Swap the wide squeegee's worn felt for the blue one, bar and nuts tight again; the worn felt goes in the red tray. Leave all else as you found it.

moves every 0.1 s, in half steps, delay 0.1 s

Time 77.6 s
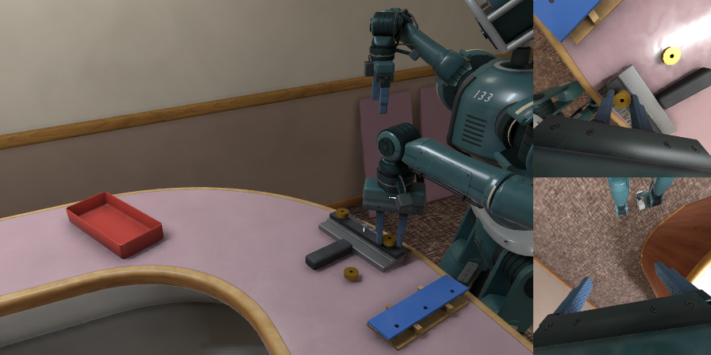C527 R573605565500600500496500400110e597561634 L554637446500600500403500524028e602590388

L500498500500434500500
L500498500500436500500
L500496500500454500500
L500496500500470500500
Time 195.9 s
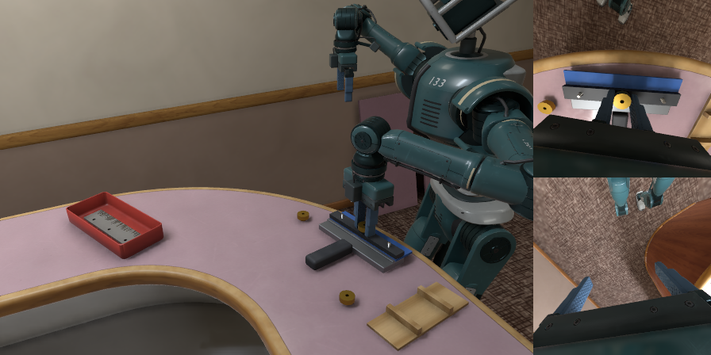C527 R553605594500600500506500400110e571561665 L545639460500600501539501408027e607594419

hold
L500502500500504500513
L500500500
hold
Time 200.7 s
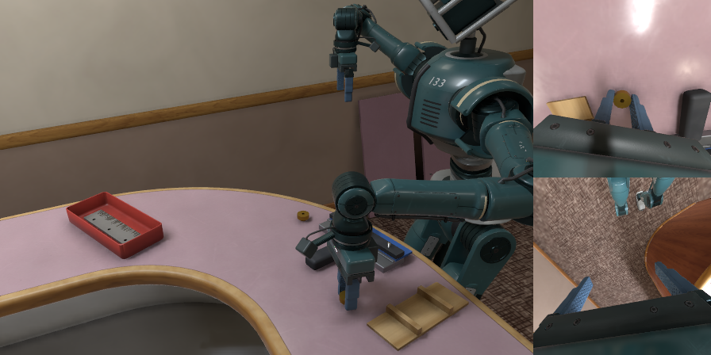C527 R552605594500600500506500400110e571561665 L529644414500600500481500598028e604596419

L504430507500490500500
L511428516500472500500
L522448533502442499500
L533476549502414499500
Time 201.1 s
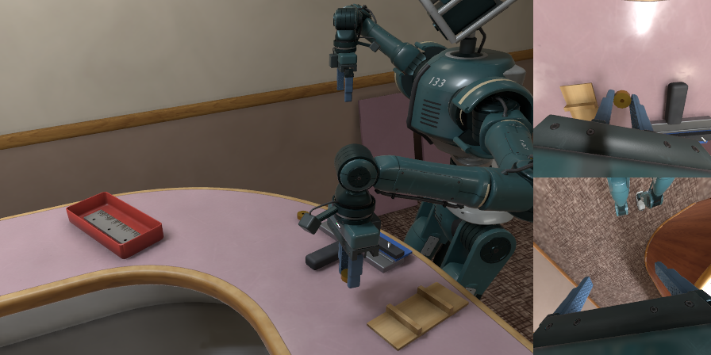C527 R552605594500600500506500400110e571561665 L531630418499600500459499591028e604594419

L537492556501402498500
L538498558501398498500
L538502558502398499500
L538502558502398499500
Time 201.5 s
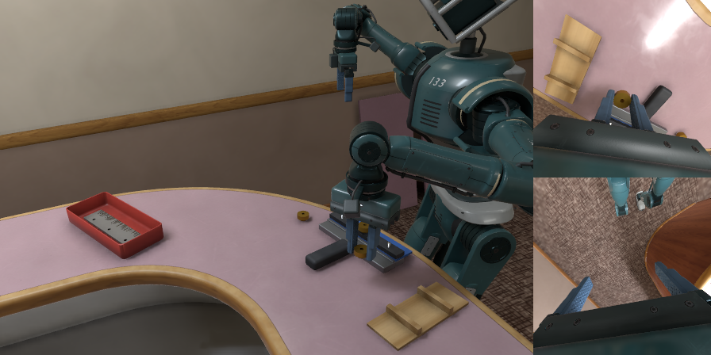C527 R552605594500600500506500400110e571561665 L539629429500600500411500546028e612593418

L538500558502398499500
L538500558502398499500
L537500556502400499500
L534502553502406499500
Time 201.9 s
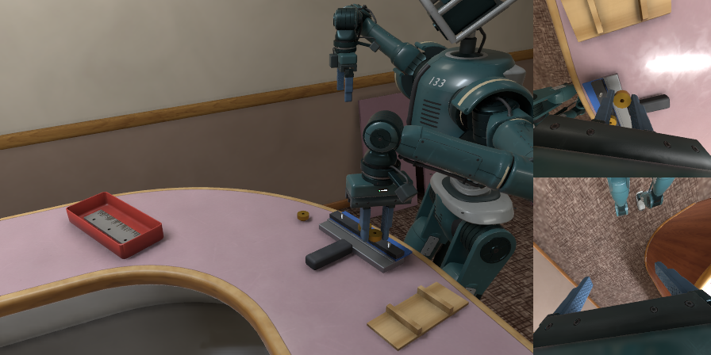C527 R553605594500600500506500400110e571561665 L548629443499600500407499463028e617592418

L526514538502432499500
L512522519502464499500
L504516507502484499500
L501506502
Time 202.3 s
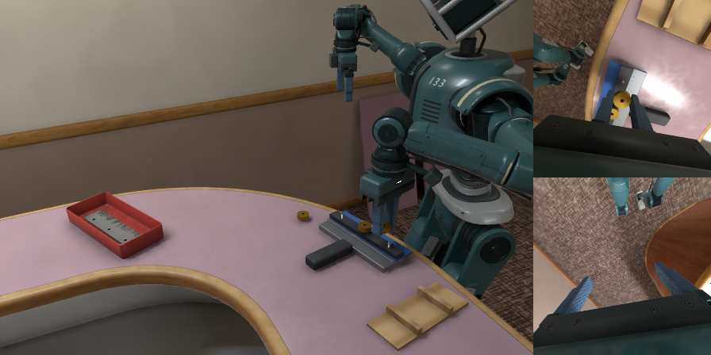C527 R553605594500600500506500400110e571561665 L552632449499600500425500434028e619592417

hold
hold
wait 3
L505502494
L511506488499500498500
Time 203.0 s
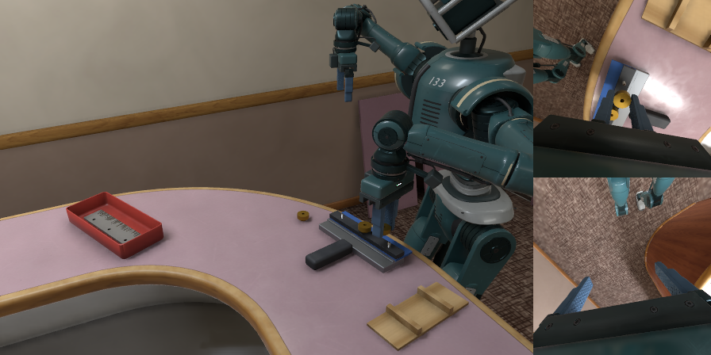C527 R552605594500600500506500400110e571561665 L552632449500600500426500433028e619592417

L514510485
L511510486
L506508492
L501508498
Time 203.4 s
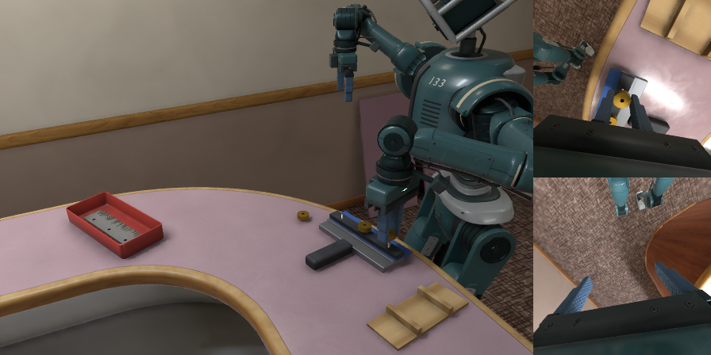C527 R553605594500600500506500400110e571561665 L554634446500600500426500433028e623591417

L500508500
L500508500
L500508500
L500508500
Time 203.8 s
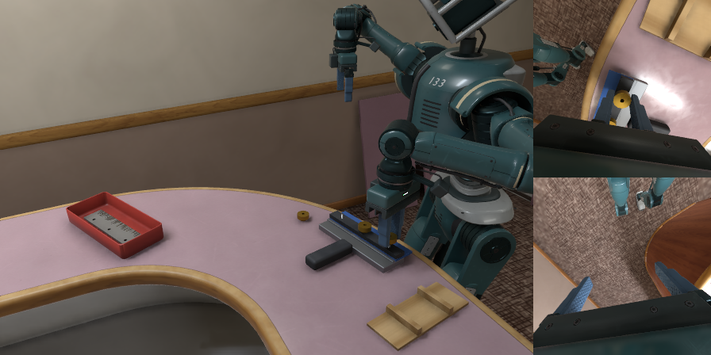C527 R553605594500600500506500400110e571561665 L554636446500600500426500433028e623591417

L500506500
L500504500
hold
hold
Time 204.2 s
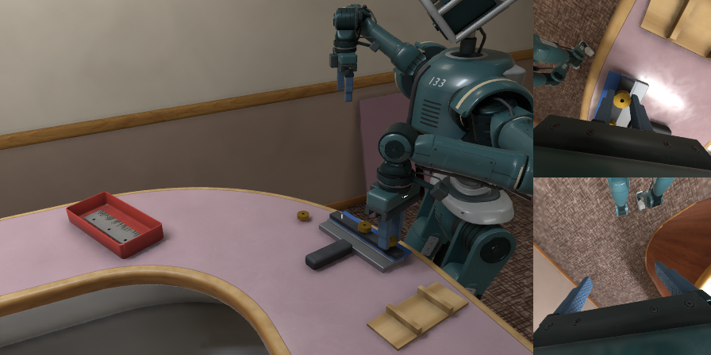C527 R553605594500600500506500400110e571561665 L554637446500600500426500433028e623591418

L500502500500548500500
L500502500498598501500
L500502500498614501500
L500502500500614500500
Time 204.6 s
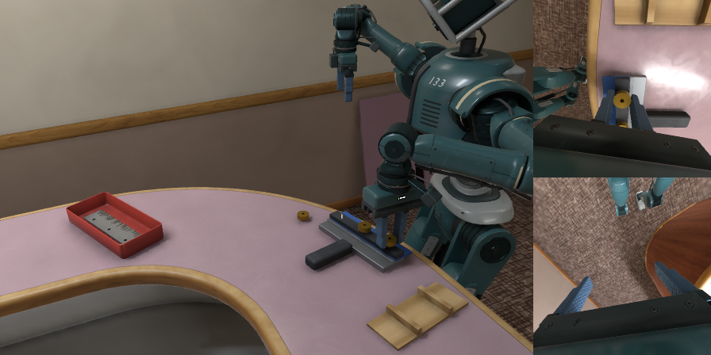C527 R553605594500600500506500400110e571561665 L554637446500600500401500484028e623591418

L500502500500614500500
L500502500500614500500
L500502500500616500500
L500502500501614502500
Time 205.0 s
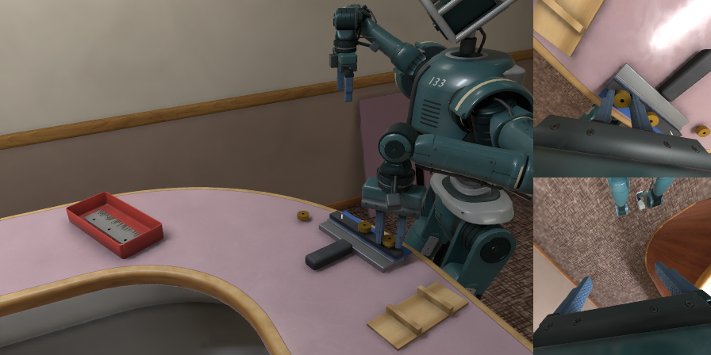C527 R553605594500600500506500400110e571561665 L554637446500600500432500573028e623591418

L500502500501614502500
L500502500498614501500
L500502500498614501500
L500502500500614500500
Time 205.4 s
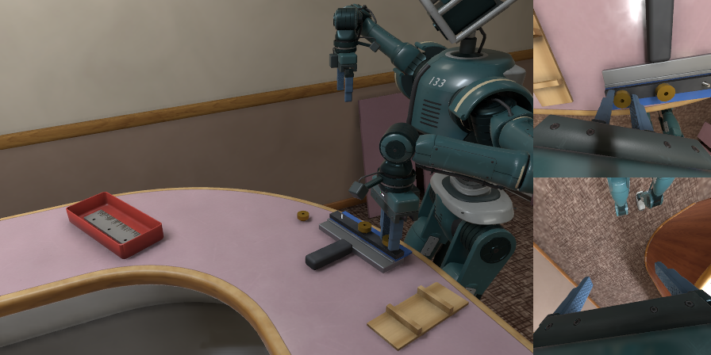C527 R553605594500600500506500400110e571561665 L554637446500600500512500599028e624590418

L500502500500614500500
L500502500500614500500
L500502500500614500500
L500502500500614500500
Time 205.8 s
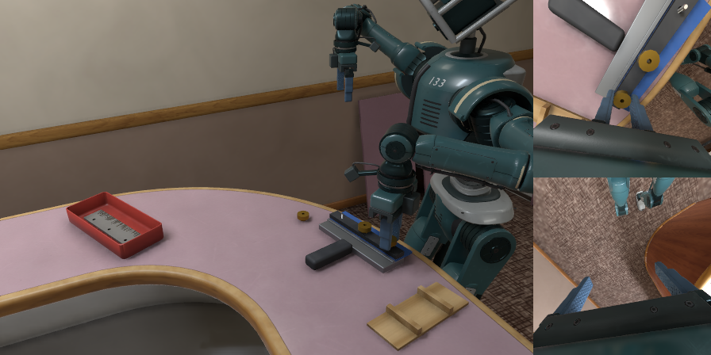C527 R553605594500600500506500400110e571561665 L554637446500600501577500564028e624590418

L500502500500614500500
L500502500498614501500
L500502500498614501500
L501502502500614500500
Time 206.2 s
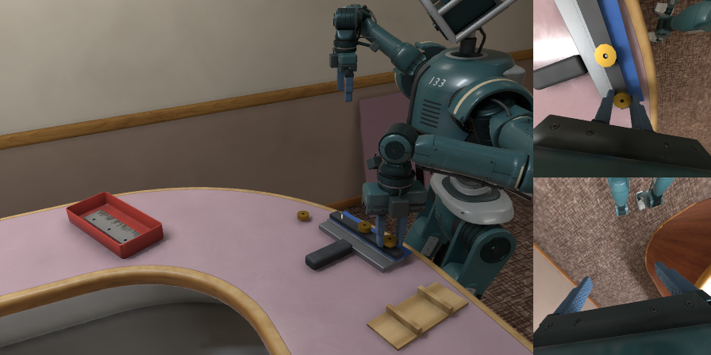C527 R553605594500600500506500400110e571561665 L554637446500600500596500472028e623590418

L501502502500614500500
L500502500500614500500
L500502500500614500500
L500502500500610500500
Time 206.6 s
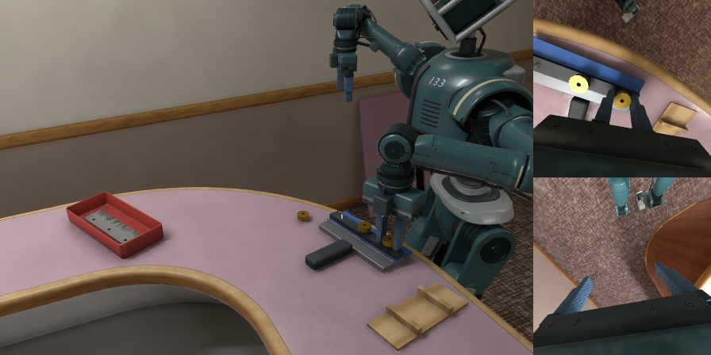C527 R553605594500600500506500400110e571561665 L554637446500600500541500409028e623590418

L500502500500592500500
L500502500500568500500
L500502500500544500500
L500502500500526500512
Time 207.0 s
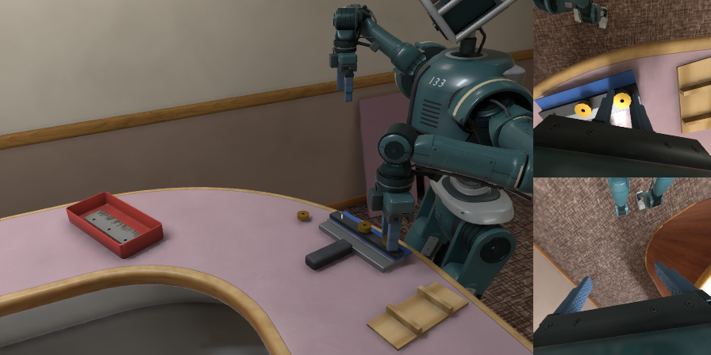C527 R553605594500600500506500400110e571561665 L554637446501600500496500400028e623590418

L500502500500514500500
hold
hold
L500500500500494500500
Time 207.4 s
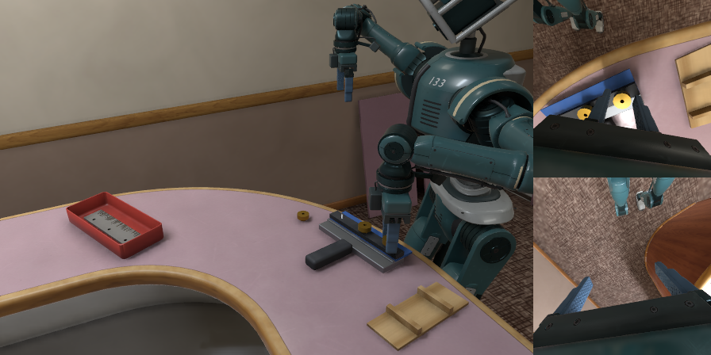C527 R553605594500600500506500400110e571561665 L554638446501600500492500400040e623590418

L500500500500466500500
L500500500500434500500
L500498500500410500500
L500500500500396500500e499506498
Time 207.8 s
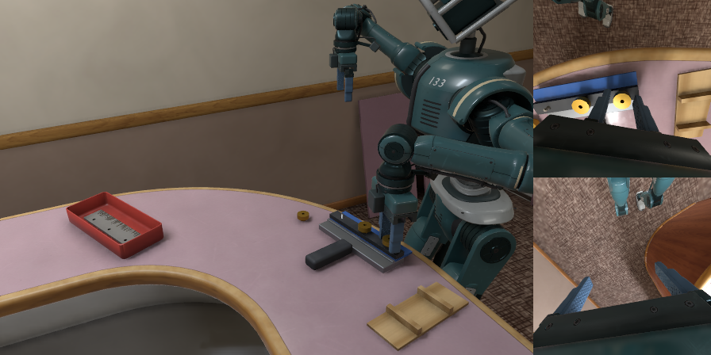C527 R553605594500600500506500400110e571561665 L554638446501600500545500411040e623590418

L500500500500392500500
L500500500502390499500
L500500500502390499500
L500500500500390500500
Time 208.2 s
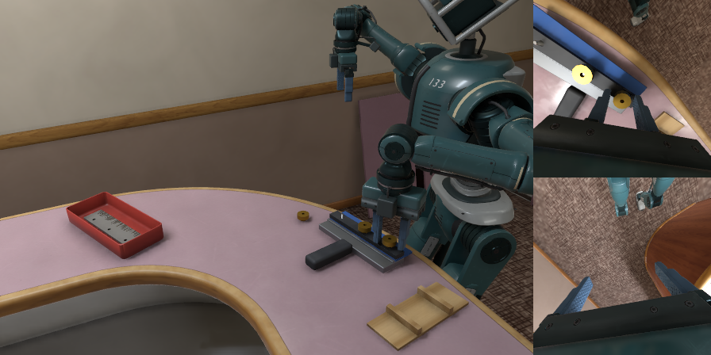C527 R553605594500600500506500400110e571561665 L554638446501600501593500464040e624591418

L500500500500390500500
L500500500500388500500
L500500500500388500500
L500500500500390500500
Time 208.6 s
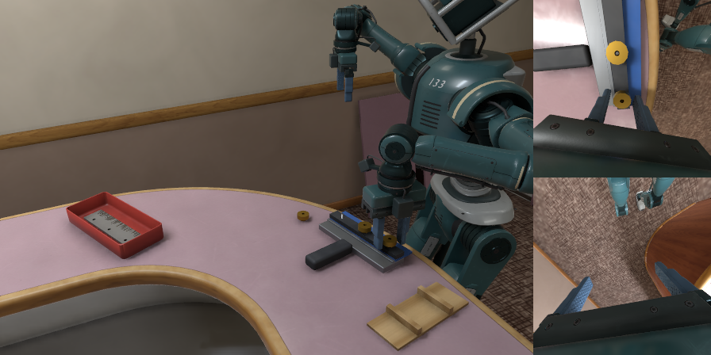C527 R553605594500600500506500400110e571561665 L554638446500600500583500555040e624590418

L500500500502390499500
L500500500502390499500
L500500500500390500500
L498500501500390500500
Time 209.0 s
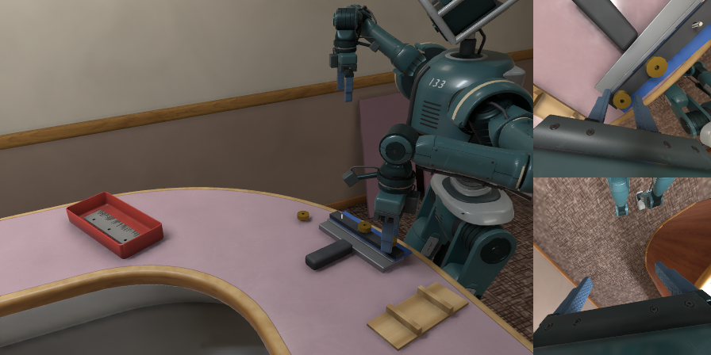C527 R553605594500600500506500400110e571561665 L554638446500600501525500597040e624590418

L500500500500388500500
L500500500500388500500
L500500500500390500500
L500500500502390499500
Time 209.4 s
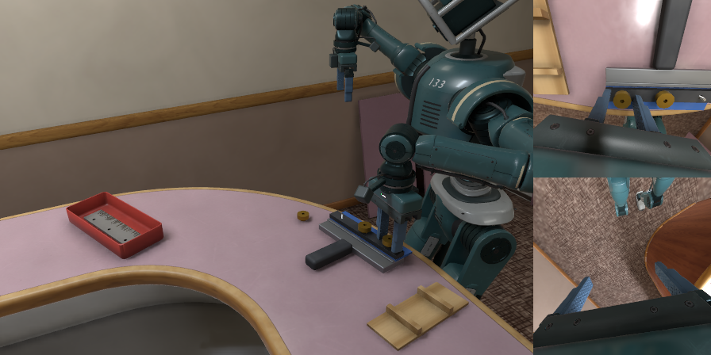C527 R553605594500600500506500400110e571561665 L554638446500600500444500583040e624590418

L500500500502390499500
L500500500500388500500
L500500500500390500500
L500500500500392500500
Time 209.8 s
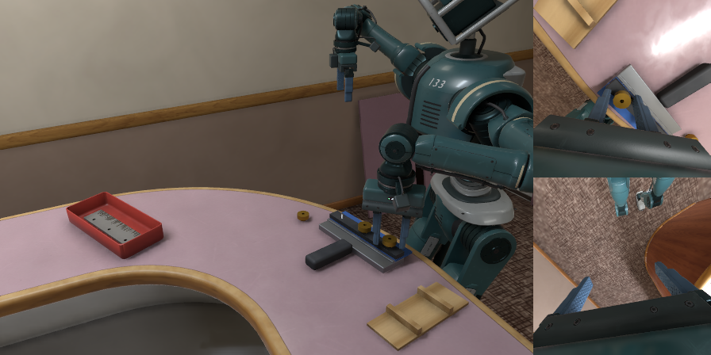C527 R553605594500600500506500400110e571561665 L554638446500600500401500514040e624590418

L500500500502402499500
L500500500502422499484
L500500500499454498500
hold
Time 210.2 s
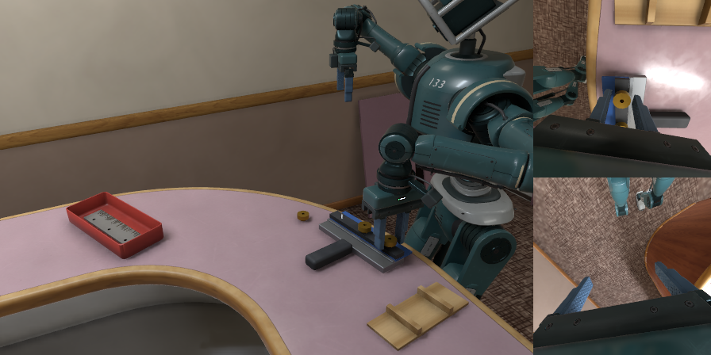C527 R553605594500600500506500400110e571561665 L554638446501600499410500456028e623590418

hold
hold
hold
L500502500501550502500
L500502500501600502500
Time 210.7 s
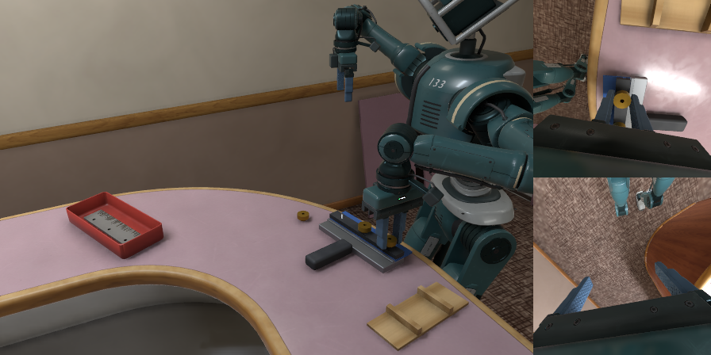C527 R553605594500600500506500400110e571561665 L554638446500600500402500482027e623590418

L500502500500616500500
L500502500498616501500
L500502500498618501500
L500502500500618500500
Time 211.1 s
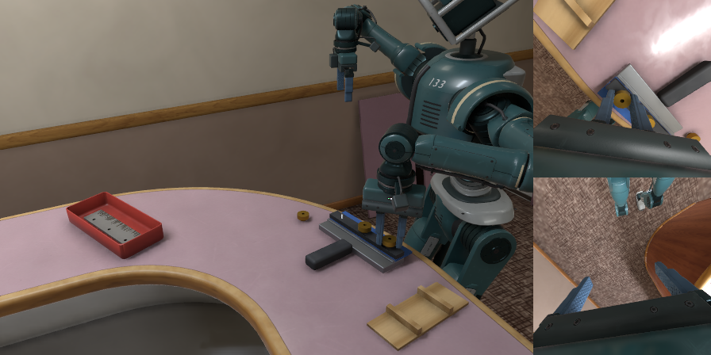C527 R553605594500600500506500400110e571561665 L554638446500600500417500556027e624590418

L500502500500616500500
L500502500500618500500
L498502501500618500500
L498502501500618500500
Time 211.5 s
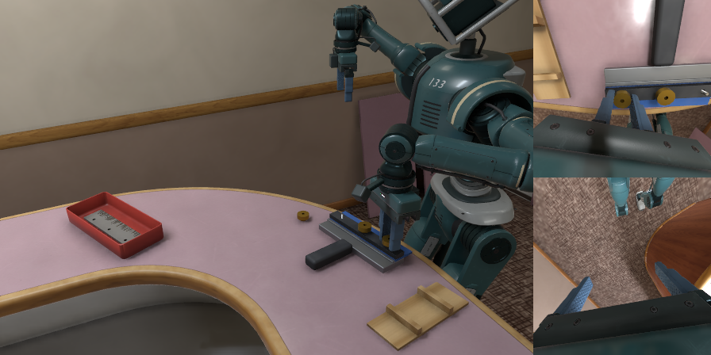C527 R553605594500600500506500400110e571561665 L554638446500600500491500600027e624590418

L498502501501618502500
L498502501501618502500
L498502501499618502500
L499502502498618501500
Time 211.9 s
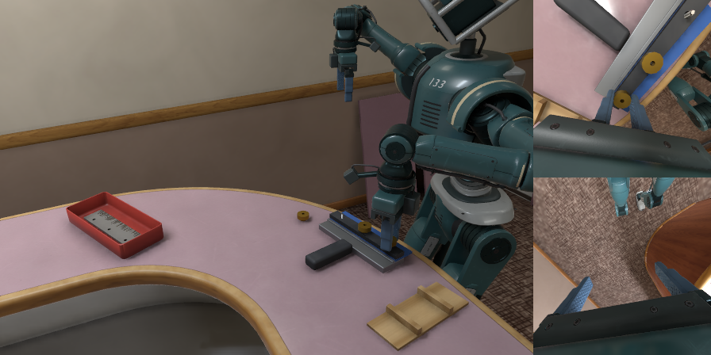C527 R553605594500600500506500400110e571561665 L554638446500600501580500560027e624589418

L499502502500618500500
L501502502500616500500
L501500502500616500500
L501500502500618500500
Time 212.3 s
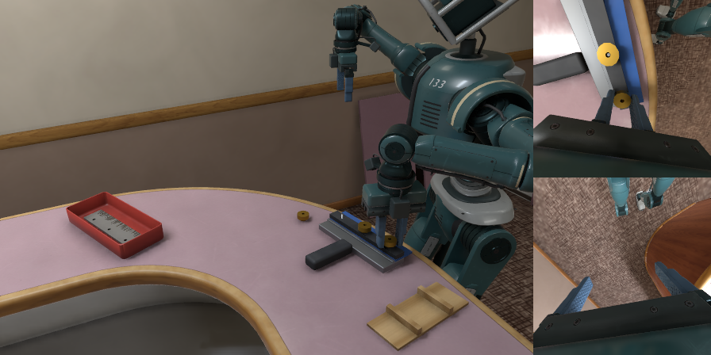C527 R552605594500600500506500400110e571561665 L554638446500600500597500476027e624589418

L501500502500618500500
L501500502500618500500
L501500502500618500500
L501500502500614500500
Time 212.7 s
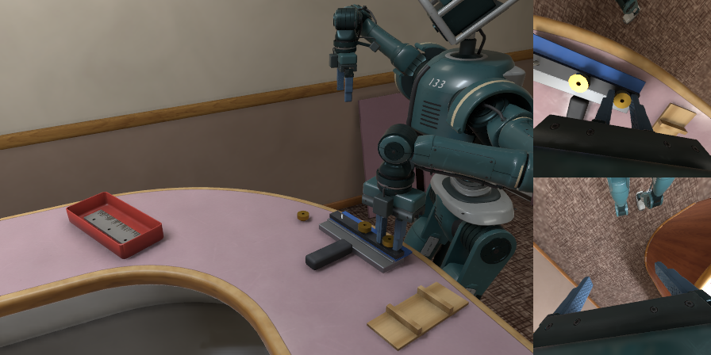C527 R552605594500600500506500400110e571561665 L554638446501600500542500409027e623590418

L500500500500594500500
L500500500500570500500
L500500500500546500500
L500500500500528500513
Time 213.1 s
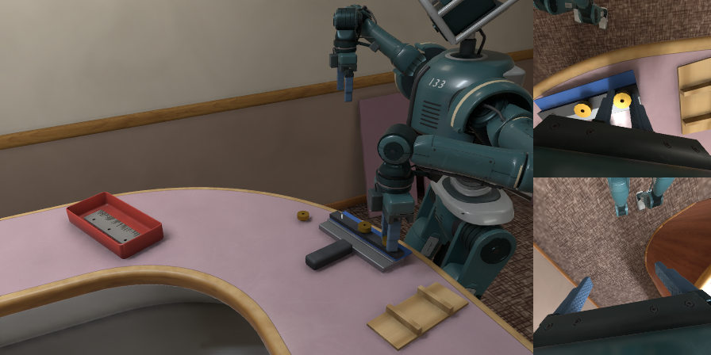C527 R553605594500600500506500400110e571561665 L554638446501600500498500400027e623590418

hold
L500500500500504500500
hold
L500500500500494500500
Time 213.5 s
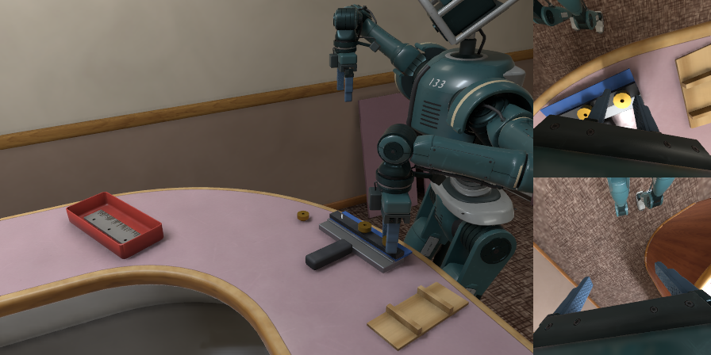C527 R553605594500600500506500400110e571561665 L554638446501600500492500400040e623590418

L500500500500466500500
L500500500500436500500
L500500500500410500500
L500500500500396500500
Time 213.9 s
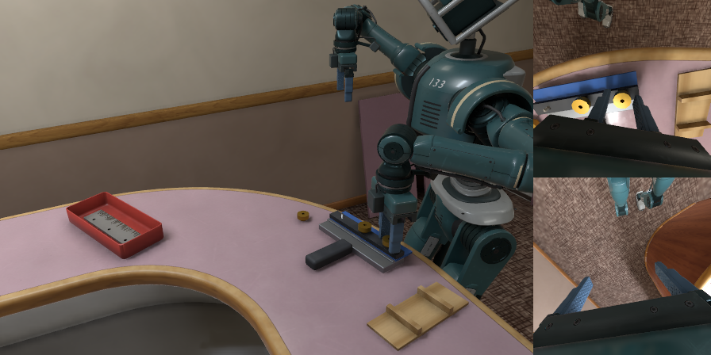C527 R553605594500600500506500400110e571561665 L554638446501600500545500411040e623590418

L500500500500392500500
L500500500500390500500e501502498
L500500500500388500500
L500500500500390500500
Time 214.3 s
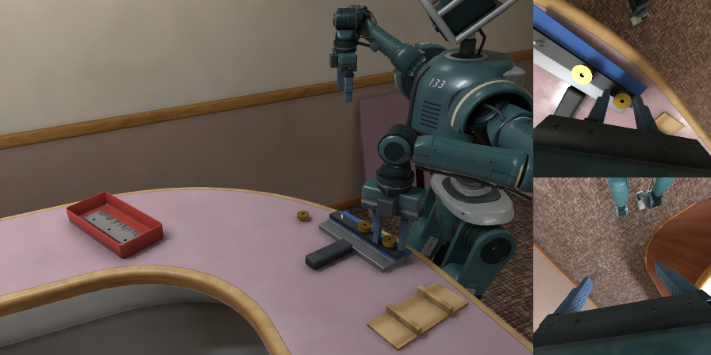C527 R553605594500600500506500400110e571561665 L554638446501600500597499474040e623590418

L500500500500390500500
L500500500501390502500
L500500500501390502500
L500500500502390499500
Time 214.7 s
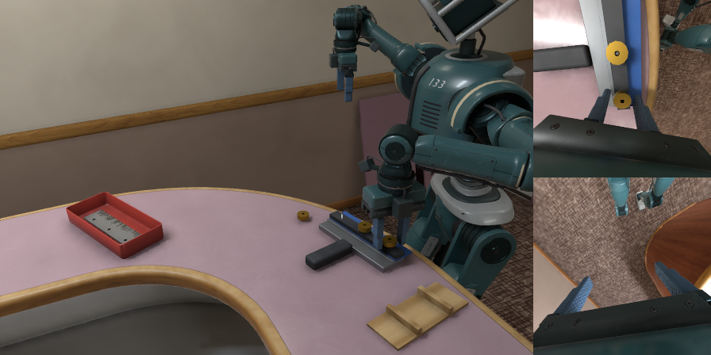C527 R553605594500600500506500400110e571561665 L554638446500600500584500554040e624589418

L500500500502388499500
L500500500500388500500
L500500500500390500500
L500500500502390499500
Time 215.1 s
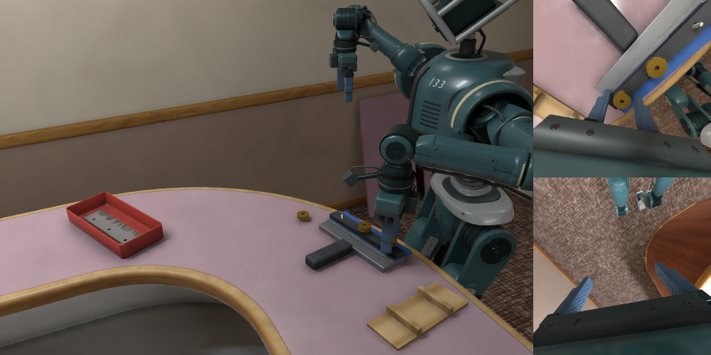C527 R553605594500600500506500400110e571561665 L554638446499600500525500597040e624589418

L500500500502390499500e497506497
L500500500500390500500
L500500500500390500500
L500500500499388498500
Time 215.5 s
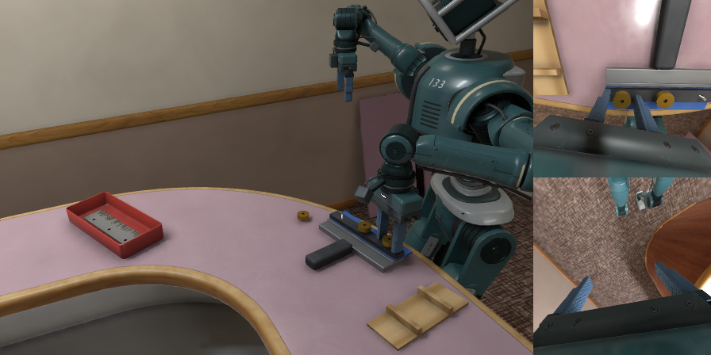C527 R552605594500600500506500400110e571561665 L554638446499600500444500583040e624589418

L500500500500388500500
L500500500502390499500
L500500500502390499500
L500500500500392500500
